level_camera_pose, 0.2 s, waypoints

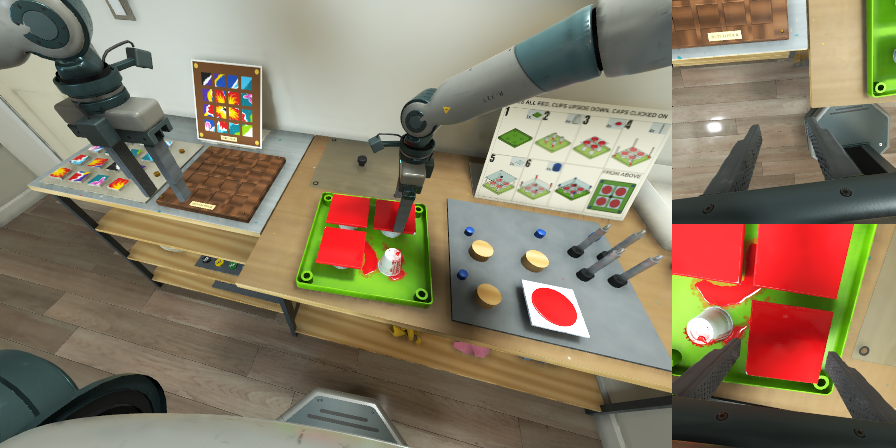R 166 493 464, 0 100 0, 17 0 99, 112. L -318 330 358, 0 100 0, 99 0 -17, 60. Base. Camera 587, 0 77 64, 100 0 0
R542623366500600500517500599112 L421583340500600500599500483060 B500500500

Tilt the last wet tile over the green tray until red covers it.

R553620357500600500518500598112
